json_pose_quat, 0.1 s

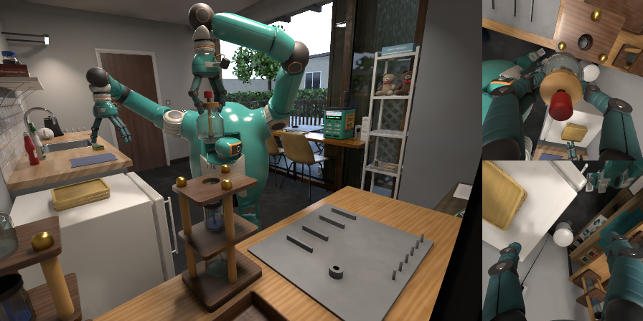R 249 -420 1158, 0 -1 -100, 0 100 -1, 126, tips 0 -75 146, 12 74 147, -12 74 147. L 396 36 1275, 1 0 -100, 87 -50 1, 46, tips 0 32 145, 12 -32 146, -12 -32 147. Base. Camera 1083 231 1315, -95 -15 -28, -14 99 -5
{"right": {"position": [0.249, -0.420, 1.158], "rotation": [0.000, -0.002, -1.000, 0.003], "gripper": 0.126, "thumb": [0.000, -0.075, 0.146], "index": [0.012, 0.074, 0.147], "middle": [-0.012, 0.074, 0.147]}, "left": {"position": [0.396, 0.036, 1.275], "rotation": [0.003, 0.865, 0.502, 0.002], "gripper": 0.046, "thumb": [0.000, 0.032, 0.145], "index": [0.012, -0.032, 0.146], "middle": [-0.012, -0.032, 0.147]}, "base": [0.000, 0.000, 0.000]}

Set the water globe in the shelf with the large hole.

{"right": {"position": [0.249, -0.421, 1.157]}, "left": {"position": [0.396, 0.035, 1.276], "gripper": 0.031, "thumb": [0.000, 0.014, 0.141], "index": [0.012, -0.019, 0.144], "middle": [-0.012, -0.018, 0.144]}}
